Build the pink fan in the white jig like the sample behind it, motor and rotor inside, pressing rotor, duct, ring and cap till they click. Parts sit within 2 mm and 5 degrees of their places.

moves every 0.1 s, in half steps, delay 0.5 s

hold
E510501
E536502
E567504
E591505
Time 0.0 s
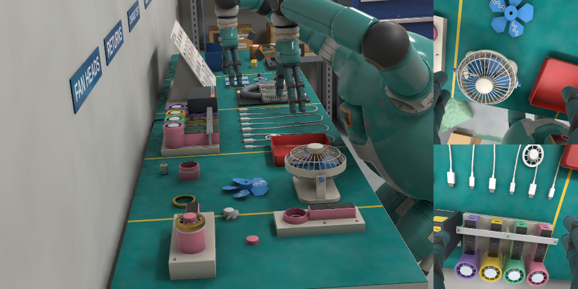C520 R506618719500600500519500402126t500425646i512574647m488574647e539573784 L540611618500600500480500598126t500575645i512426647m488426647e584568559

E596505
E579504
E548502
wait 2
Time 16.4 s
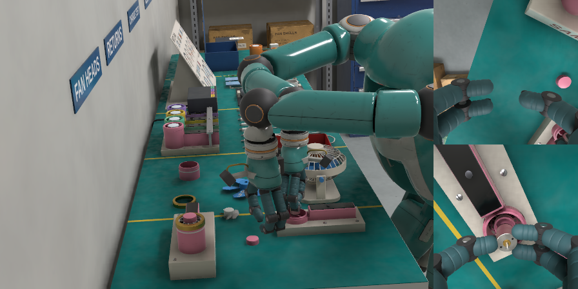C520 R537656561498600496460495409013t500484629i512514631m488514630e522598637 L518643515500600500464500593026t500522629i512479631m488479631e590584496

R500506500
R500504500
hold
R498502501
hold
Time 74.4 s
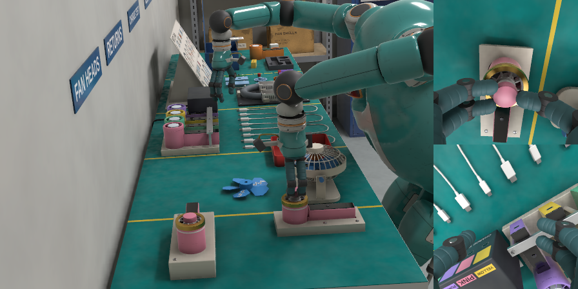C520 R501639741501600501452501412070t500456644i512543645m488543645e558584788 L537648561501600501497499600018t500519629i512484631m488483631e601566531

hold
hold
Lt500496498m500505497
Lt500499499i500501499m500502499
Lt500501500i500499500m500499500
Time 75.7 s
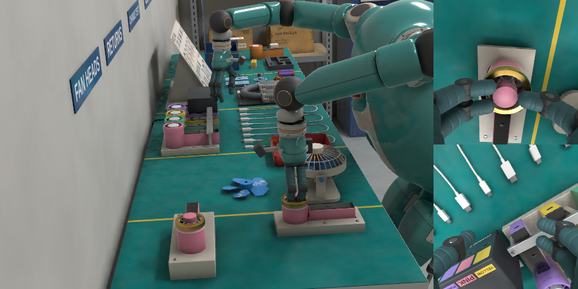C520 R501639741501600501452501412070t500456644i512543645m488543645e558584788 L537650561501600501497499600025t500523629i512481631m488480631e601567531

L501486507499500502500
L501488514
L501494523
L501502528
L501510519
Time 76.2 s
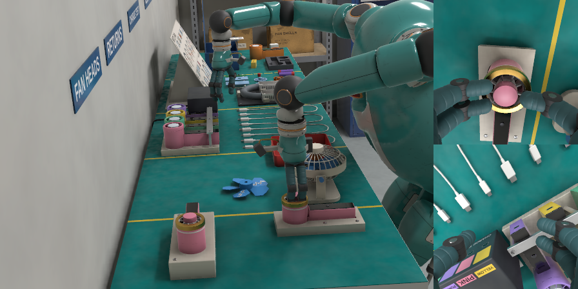C520 R501639741501600501452501412070t500456644i512543645m488543645e558584788 L537649561501600501497499600027t500523629i512479631m488478631e601567531

L499514506
L500516500
L500520500
L500526500
L499528502i500498502
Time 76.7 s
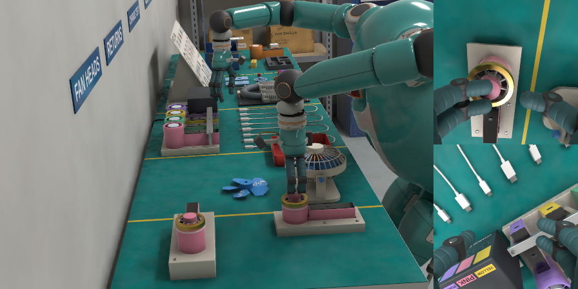C520 R501639741501600501452501412070t500456644i512543645m488543645e558584788 L537648567500600500497500600027t500523629i512479631m488478631e600568531

L501528503i500497504
Lm500497505
Li500496506m500497506
Li500496507m500496507
L500522504i500495507
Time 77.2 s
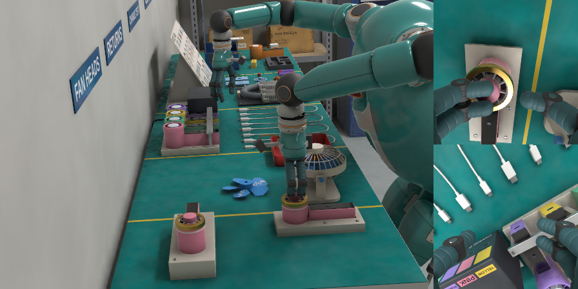C520 R501639741501600501452501412070t500456644i512543645m488543645e558584788 L537650566499600499497501600026t500523629i512481627m488480627e599569531

L500506504i500495508m500496508
L501488503t500504500i500489507m500490507
L503476495t500511502i500479508m500480508
L507464488t500515508i500474509m500474510
L514452478t500511507i500488505m500488505
L519446469t500506505i500499501m500498501
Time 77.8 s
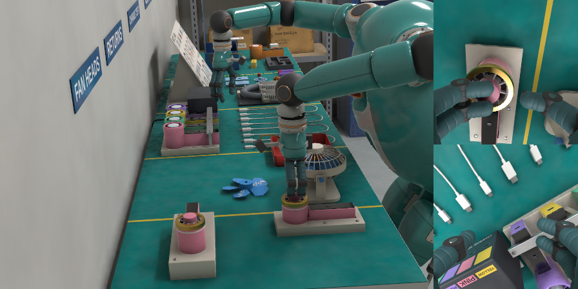C520 R501639741501600501452501412070t500456644i512543645m488543645e558584788 L537650566499600498497502600026t500523629i512480629m488479629e599568531

L520450468m500505497
L519458469m500504498e539480503
L515468476t500501500i500502499
L509478484
L505490491t500501500
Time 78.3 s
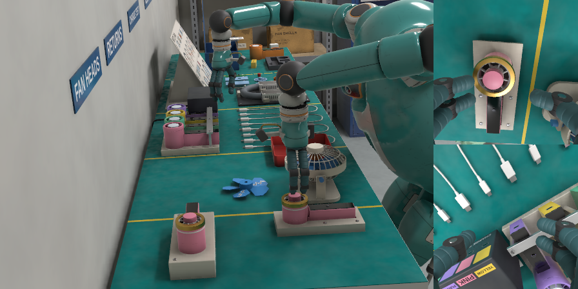C520 R501639741501600501452501412070t500456644i512543645m488543645e558584788 L539640563500600500497500600063t500537636i512457640m488457641e606562532

hold
L500500500
hold
hold
hold
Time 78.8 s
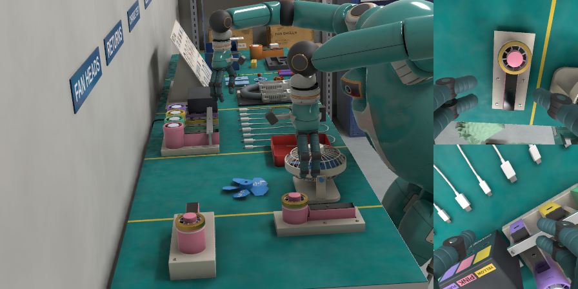C520 R501639741501600501452501412070t500456644i512543645m488543645e558584788 L543631556500600500497500600059t500538637i512462639m488462639e613558533

hold
hold
hold
hold
hold
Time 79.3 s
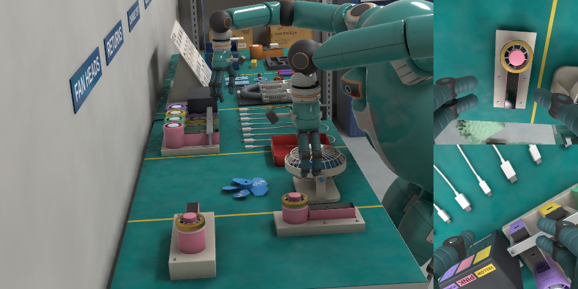C520 R501639741501600501452501412070t500456644i512543645m488543645e558584788 L543631556500600500497500600060t500539637i512462639m488462639e613558533

hold
hold
hold
hold
hold
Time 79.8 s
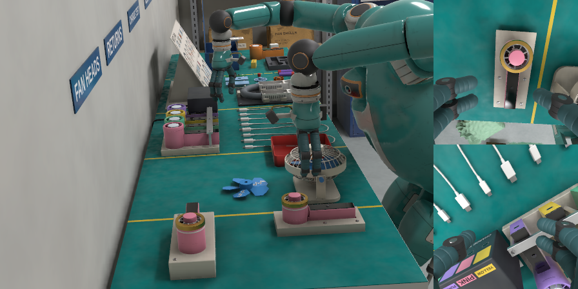C520 R501639741501600501452501412070t500456644i512543645m488543645e558584788 L543631556500600500497500600060t500539637i512462639m488462639e613558533

done
